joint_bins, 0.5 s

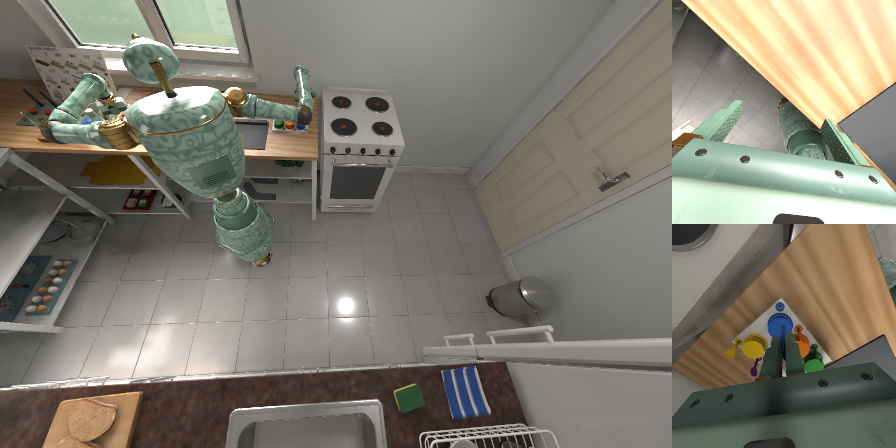R joints 117 126 -98 103 126 -127 -10, 162 -645 180, 1 1 -100, -54 84 0, 7. L joints 78 52 -66 104 127 -127 94, 469 279 188, 0 0 -100, 0 -100 0, 110. Torso joints 367. Base. Camera -1027 -19 1081, 37 -33 -87, -55 -83 9

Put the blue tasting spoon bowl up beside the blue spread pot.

169 144 78 113 77 156 93 10 127 128 128 128 127 128 128 255 129 128 128 128
